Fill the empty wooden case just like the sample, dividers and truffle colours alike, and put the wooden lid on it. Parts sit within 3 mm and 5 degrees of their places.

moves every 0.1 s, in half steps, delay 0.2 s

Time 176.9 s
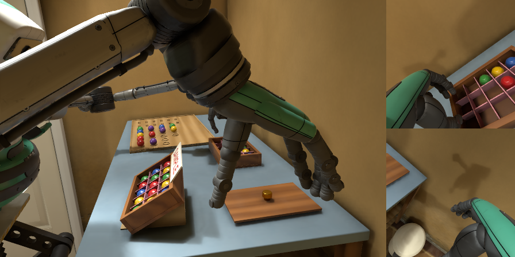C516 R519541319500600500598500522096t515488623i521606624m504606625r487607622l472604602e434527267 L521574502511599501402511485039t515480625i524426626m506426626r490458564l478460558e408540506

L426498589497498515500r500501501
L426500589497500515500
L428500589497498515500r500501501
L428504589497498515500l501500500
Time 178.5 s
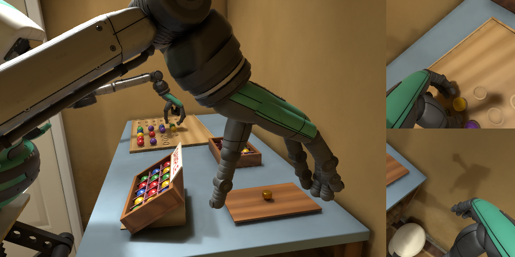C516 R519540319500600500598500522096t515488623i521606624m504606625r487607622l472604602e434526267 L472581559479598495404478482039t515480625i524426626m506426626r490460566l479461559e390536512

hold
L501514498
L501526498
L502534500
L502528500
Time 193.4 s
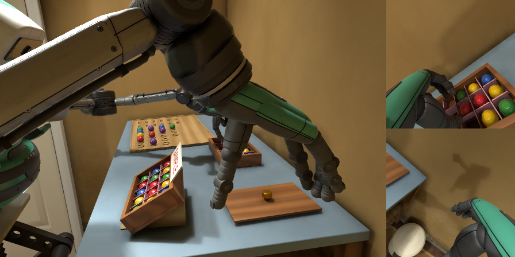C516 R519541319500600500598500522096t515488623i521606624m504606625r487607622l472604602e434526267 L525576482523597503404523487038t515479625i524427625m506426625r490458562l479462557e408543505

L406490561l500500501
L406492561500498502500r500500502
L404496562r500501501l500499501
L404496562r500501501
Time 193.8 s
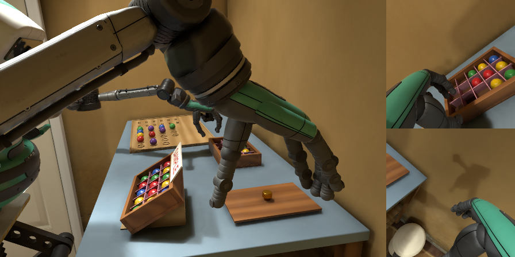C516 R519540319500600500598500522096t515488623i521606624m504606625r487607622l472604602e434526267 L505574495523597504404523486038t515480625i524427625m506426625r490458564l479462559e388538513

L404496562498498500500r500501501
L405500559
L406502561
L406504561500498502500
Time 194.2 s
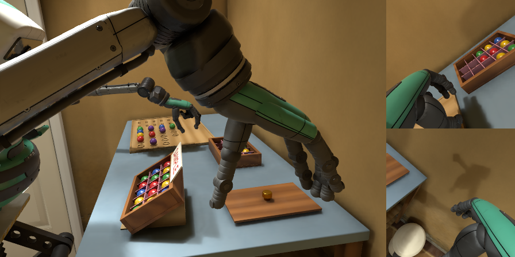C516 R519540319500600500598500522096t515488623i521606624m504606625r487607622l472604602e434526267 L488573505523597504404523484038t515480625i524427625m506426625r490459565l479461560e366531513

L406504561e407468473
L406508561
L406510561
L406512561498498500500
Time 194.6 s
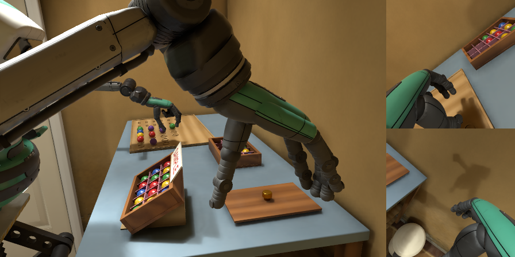C516 R519541319500600500598500522096t515488623i521606624m504606625r487607622l472604602e434526267 L466574519523597504404523484038t515480625i524427625m506426625r490459566l479461560e347524508

L406514561
L411516558500498500500
L418518552
L434518542
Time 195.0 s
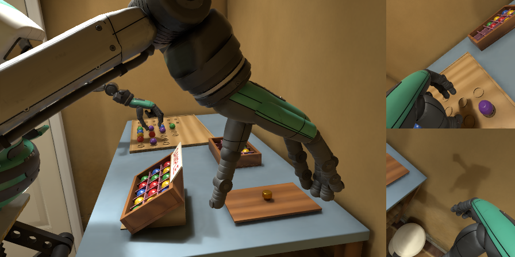C516 R519540319500600500598500522096t515488623i521606624m504606625r487607622l472604602e434526267 L449576530523597504404523482038t515480625i524427625m506426625r490459566l479461560e334521499

L452516532
L472512519
L488506509
hold
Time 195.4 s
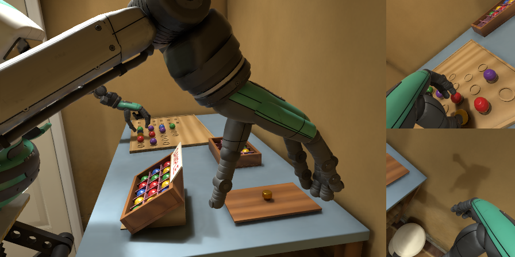C516 R519540319500600500598500522096t515488623i521606624m504606625r487607622l472604602e434526267 L437580537523597504404524482038t515480625i524427625m506426625r490459566l479461560e328523495

hold
hold
L500514500
L500528500
L500536500
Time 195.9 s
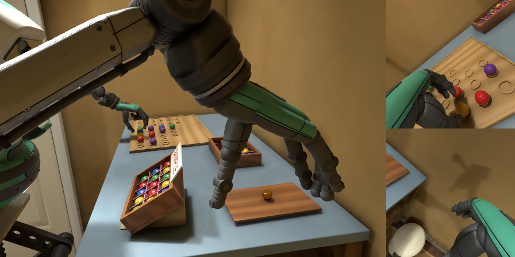C516 R519540319500600500598500522096t515488623i521606624m504606625r487607622l472604602e434526267 L436580538523597504404523482038t515480625i524427625m506426625r490459566l479461560e328523496

L500530500
L498518500
L498506500
hold
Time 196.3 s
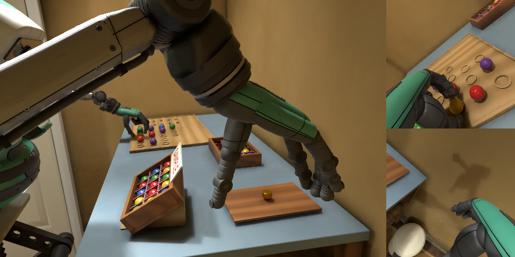C516 R519540319500600500598500522096t515488623i521606624m504606625r487607622l472604602e434526267 L436587538523597504404523482038t515480625i524427625m506426625r490459566l479461560e329524496

hold
Lt500497500i499503500m500503500
Lt500495500i499509500m500508500
Lt500495500i500505500m500511500
Lt500495500i500505500m501505500
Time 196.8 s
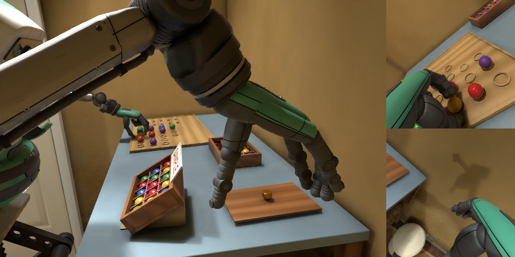C516 R519540319500600500598500522096t515488623i521606624m504606625r487607622l472604602e434526267 L436587538523597504404523482033t515477625i524430625m506429625r490459566l479461560e329524496

Lt500495500i500504500m501504500
Lt500495500m500501500
Lt500498499i500501499m500502499
Lt500494498i500502499m499504498r500500498l500500498
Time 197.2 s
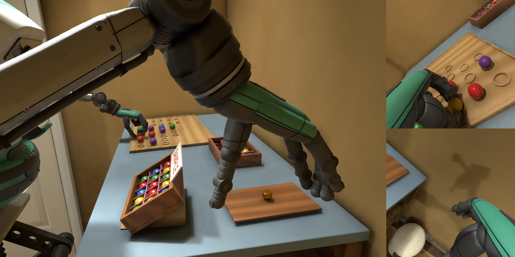C516 R519540319500600500598500522096t515488623i521606624m504606625r487607622l472604602e434526267 L436587538523597504404523482023t516473625i524435626m507435626r490459566l479461560e329524496

L500498500t500493498r500500497l501500497
L500484500t500492498i499504499m500505499
L500468498r500500497l501499497
L501454498r500500497
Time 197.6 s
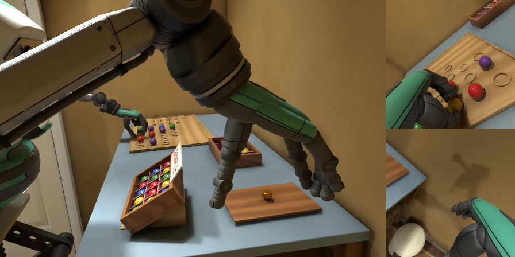C516 R519540319500600500598500522096t515488623i521606624m504606625r487607622l472604602e434526267 L436586538523597504404523482022t515472624i524436625m506436625r490459563l479461557e329524496

L509448494l500500498
L537452481r500500497l500500498
L568462466
L590474456e556494538
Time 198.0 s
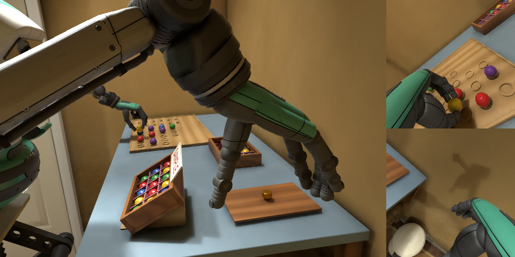C516 R519540319500600500598500522096t515488623i521606624m504606625r487607622l472604602e434526267 L438577537523597504404523482022t515472624i523436625m506436626r490460560l479460554e329522496

L598484452500502500500r500499499l500499499
L600488452
L599490450500502500500
L599490450r499499499
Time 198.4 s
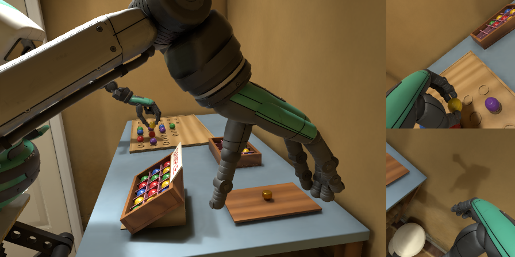C516 R519540319500600500598500522096t515488623i521606624m504606625r487607622l472604602e434526267 L458573527522597504404522483022t515472624i523436625m506436626r490459558l478459553e342521504

L597492450
L598494452
L600496452500502498500
L599498450
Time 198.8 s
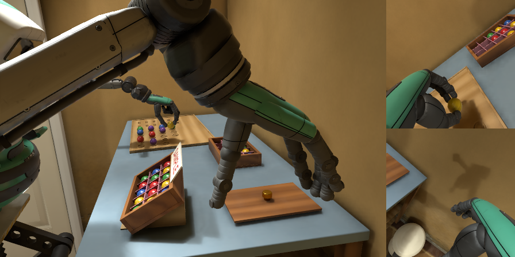C516 R519540319500600500598500522096t515488623i521606624m504606625r487607622l472604602e434526267 L478572518522598503404522484022t515472624i523436625m506436626r490458558l478459553e359528512

L599500450
L599502450502502500500
L599504450e604530490
L600506452
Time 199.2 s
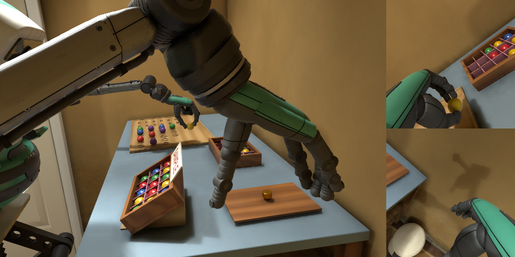C516 R519540319500600500598500522096t515488623i521606624m504606625r487607622l472604602e434526267 L498572508522597503404522485022t515472624i523436625m506436626r490458558l478459553e380537514

L600506452
L598510452501502498500
L596512453
L590512456
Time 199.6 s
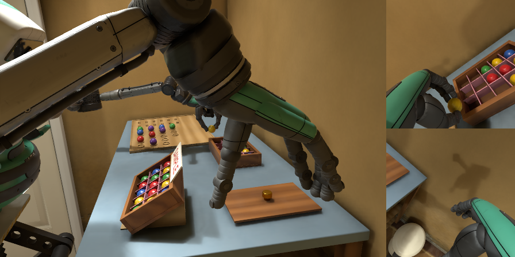C516 R519540319500600500598500522096t515488623i521606624m504606625r487607622l472604602e434527267 L519573498522598503404522486022t515472624i523436625m506436626r490458558l478459553e401542509

L581514460500502500500
L561514471
L541510480
L519504492
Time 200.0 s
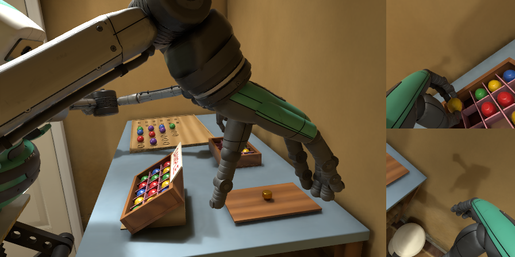C516 R519541319500600500598500522096t515488623i521606624m504606625r487607622l472604602e434527267 L536577490522598502403522487022t515472624i523436625m506436626r490458558l478459553e418544500

hold
L499500502
hold
Lt500493499i500502500m500505498l500500499
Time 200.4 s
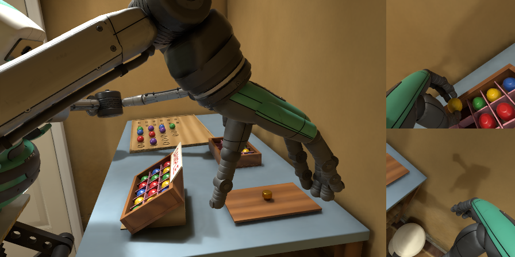C516 R519540319500600500598500522096t515488623i521606624m504606625r487607622l472604602e434527267 L538577489522597502403522487022t515472624i523436625m506436626r490458558l478459553e420545498

hold
L502504501
L505512503
L507520503t500495499m500504499l501500501
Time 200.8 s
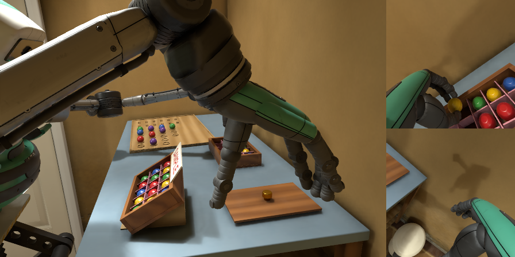C516 R519540319500600500598500522096t515488623i521606624m504606625r487607622l472604602e434527267 L538577489522597503403523487022t515472625i524436625m506436625r489458557l478459552e420545498

L504522501502498500500r500500501
L502516500m499504498l501500502e500498500
Lr500500502
hold
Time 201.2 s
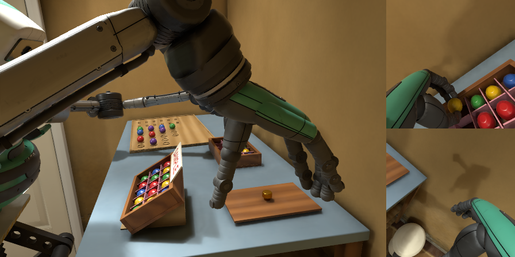C516 R519540319500600500598500522096t515488623i521606624m504606625r487607622l472604602e434527267 L539582489522597504404523486022t515473625i524436625m506436625r490458558l478459553e421546497

hold
hold
Lt500497500i500501500m500502500
L500498500t500499500i500500501m500500501
Lt500501500i500499500m500499500
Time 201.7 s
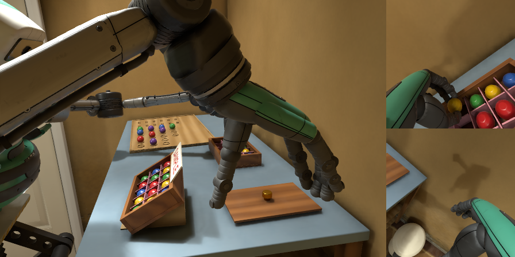C516 R519540319500600500598500522096t515488623i521606624m504606625r487607622l472604602e434527267 L539582490522597504404523486022t515473625i524436626m506436625r490458560l478459554e420545497

Lt500502499i500498499m500498499
Lt500502499i500497499m500498499
L500494500t500503500i500496500m500497500
L498480500t500506500i500493500m500493500r500500502l500500502
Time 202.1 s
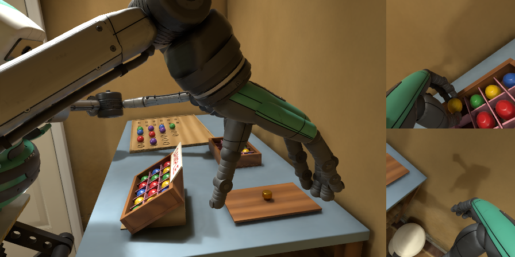C516 R519540319500600500598500522096t515488623i521606624m504606625r487607622l472604602e434527267 L539581490522597504404523486026t515475624i524434625m506434625r490458560l478459554e421545497

L495468503t500505500i500494500r500502503l500502503
L474468522498494500500t500503500r500501504l500501504
L453478544498490500500m501498500r500502503l501501503
L432486567500484500500r500500502
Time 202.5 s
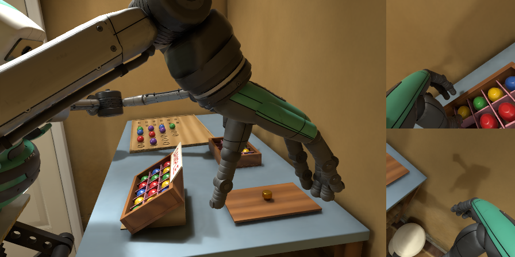C516 R519541319500600500598500522096t515488623i521606624m504606625r487607622l472604602e434526267 L536576492522597504404523484038t515480624i524427625m506428625r490459563l478460557e419544499

L421490576500482500500r500500502
L418490579500480500500l500500501
L418490579500480500500
L418492579500480502500
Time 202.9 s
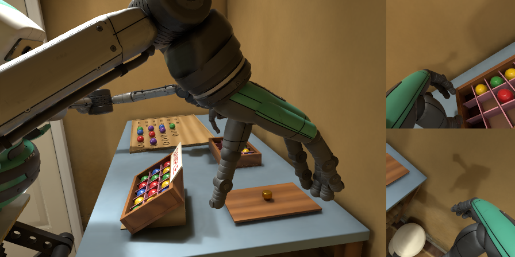C516 R519540319500600500598500522096t515488623i521606624m504606625r487607622l472604602e434527267 L522574505523597506406523473039t515480624i524427625m507427625r490460565l479461559e404543507

L418494579499480502500
L420496578498480500500e423474520
L420498578500480500500
L418498579500482500500
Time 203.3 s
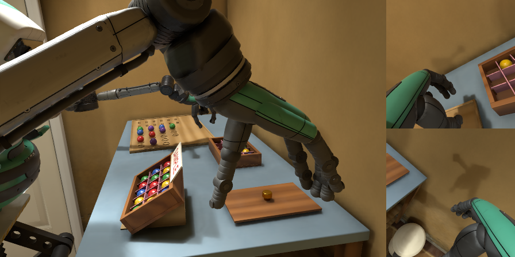C516 R519540319500600500598500522096t515488623i521606624m504606625r487607622l472604602e434526267 L506573521521597509411523460039t515480624i524427625m507427625r490459565l478461559e388539512

L418504579500482502500
L420506578499480502500
L420506578499480502500
L420508578500480500500
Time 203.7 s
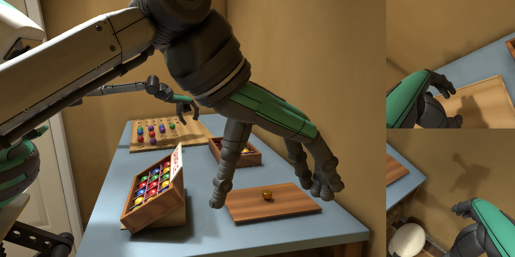C516 R519540319500600500598500522096t515488623i521606624m504606625r487607622l472604602e434526267 L489574537520597512417523449039t515480624i524427625m507427625r490459565l478461559e374534514

L418510579500480500500
L417514577500480500500
L419516576500480500500
L427518573500482500500
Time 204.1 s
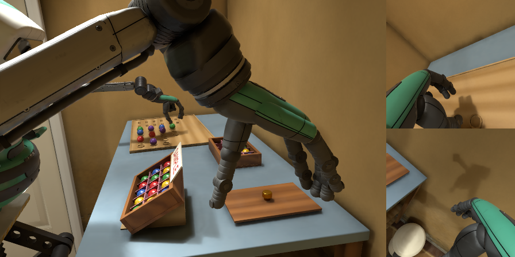C516 R519540319500600500598500522096t515488623i521606624m504606625r487607622l472604602e434526267 L472576553518597514425523437039t515480624i524427625m507427625r490459565l478461559e362529512

L435520565500484500500
L450518549500488500500
L467516533500494502500
L483508516
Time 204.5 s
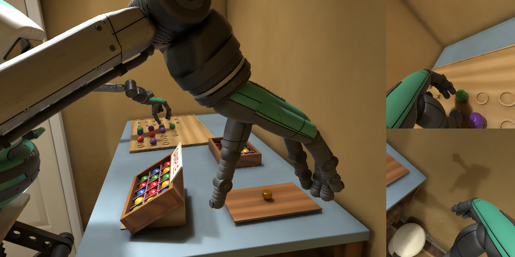C516 R519540319500600500598500522096t515488623i521606624m504606625r487607622l472604602e434526267 L459580566516597516433523430039t515480624i524427625m507427625r490459565l478461559e355526511

L495502505500498500500
hold
hold
L500500500
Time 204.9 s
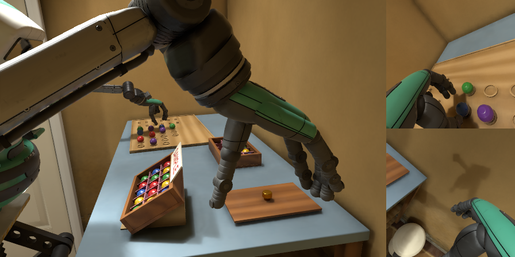C516 R519540319500600500598500522096t515488623i521606624m504606625r487607622l472604602e434526267 L456581568516597516434523428039t515480624i524427625m507427625r490459565l478461559e354525510

hold
L500508500
L501522498
L501532498
L501532498
L500524500
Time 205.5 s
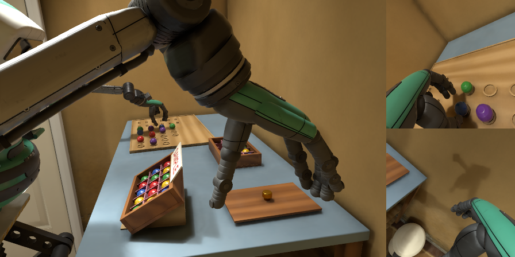C516 R519540319500600500598500522096t515488623i521606624m504606625r487607622l472604602e434526267 L457584568516597516434523429039t515480624i524427625m507427625r490459565l478461559e355526511

L500512500
hold
hold
Lt500497500i500502500m500502500
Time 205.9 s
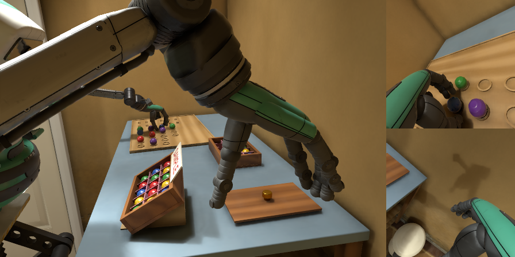C516 R519540319500600500598500522096t515488623i521606624m504606625r487607622l472604602e434526267 L457588568516597516434523429039t515480624i524427625m507427625r490459565l478461559e356526511

Lt500491500i500508500m500508500
Lt500498500i500501500m500501500
Lt500494499i499503500m500502500r500500499l501500499
Lt500497500i500503500m500503500r500500501l501500500
Lt500496500
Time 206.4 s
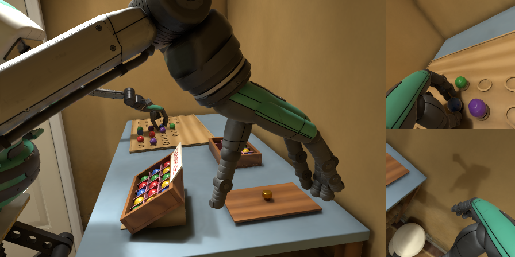C516 R519540319500600500598500522096t515488623i521606624m504606625r487607622l472604602e434526267 L457588568516597516434523429029t515474624i523431625m507431625r490459565l479461559e356526511

Lt500497500i500505500m500505500
L500500500t500499500i500501500m500501500
Lt500495498i499502499m500502499r500500498l500500499
Lt500493498r500500497l500500497
L500498500t500492498i500503499m500504499
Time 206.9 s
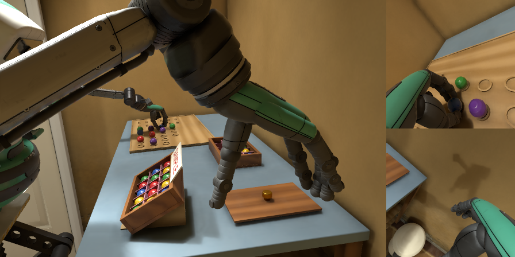C516 R519540319500600500598500522096t515488623i521606624m504606625r487607622l472604602e434526267 L457588568516597516434523429023t515472624i523434625m507434625r490460565l479461559e356526511

L500484500r500500497
L500466498i500504500r500500497l501500498
L501448496500498500500l501499498e491502498
L509440486500494500500r500500497l500499498
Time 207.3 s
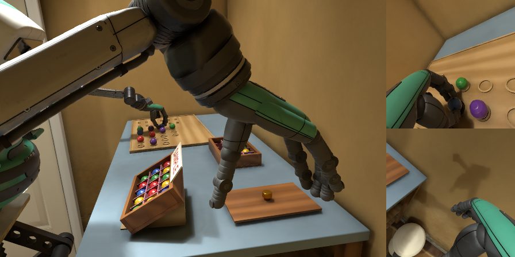C516 R519540319500600500598500522096t515488623i521606624m504606625r487607622l472604602e434526267 L457585568516597516434523429022t515471624i524435625m507434626r490460562l479461556e355526511

L531448456500486500500t501494499i499503499l500500498
L551464426500478502500
L564478407500474502500r500499498l500499498
L569486402500472500500
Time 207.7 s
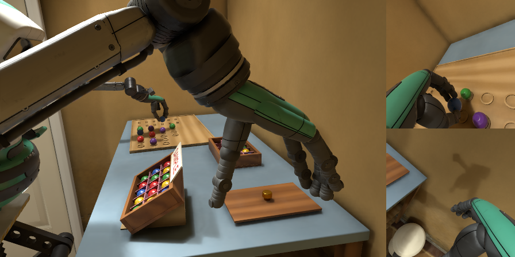C516 R519540319500600500598500522096t515488623i521606624m504606625r487607622l472604602e434526267 L462575560514597518441523423022t515471624i524435625m507434626r490460559l479460554e357528511

L569490402498472500500
L569492402498472500500
L571494399500474500500r500499499
L571496399500474502500
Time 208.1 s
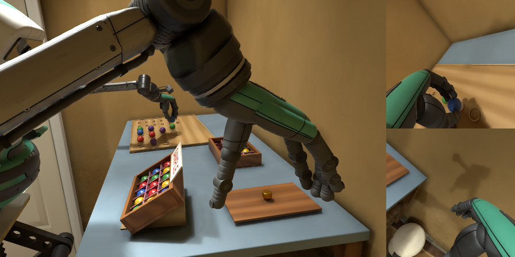C516 R519540319500600500598500522096t515488623i521606624m504606625r487607622l472604602e434526267 L476572541511597520457522413022t515471624i523435625m507434626r490459558l478459552e374534514

L571498399500472502500e624532477
L569500400499472502500e625524464
L569502400500474500500e624520452
L569504400500474500500e620516441
